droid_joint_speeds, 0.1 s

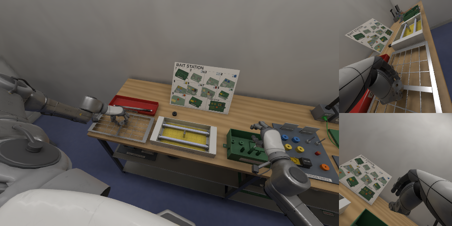R joints 8 43 -41 110 -43 -28 82, 609 -180 213, 67 22 -71, 67 22 70, 25, tips 15 30 134, 26 71 136, 7 71 136, -11 44 71. L joints 39 79 -98 78 17 26 48, 510 529 36, 4 -4 -100, -71 71 -6, 26, tips 14 -24 134, 26 -66 135, 6 -66 135, -11 -47 60. Torso joints 864. Base. Head 24 49. Camera 127 34 760, 60 26 -75, 40 -92 0

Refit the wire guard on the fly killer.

[0.00, 0.00, 0.00, 0.00, 0.00, 0.00, 0.00, 0.76, 0.000, 0.000, 0.000, 0.000, 0.000, 0.000, 0.000, 0.000, 0.000, 0.000, 0.000, 0.000, 0.25, 0.33, -0.12, 0.35, -0.18, -0.04, 0.24, 0.89, -0.010, 0.029, 0.010, 0.000, -0.010, 0.000, 0.001, -0.010, 0.010, 0.000, 0.000, 0.000, 0.001, 0.000, 0.000, 0.00, 0.00, 0.00]
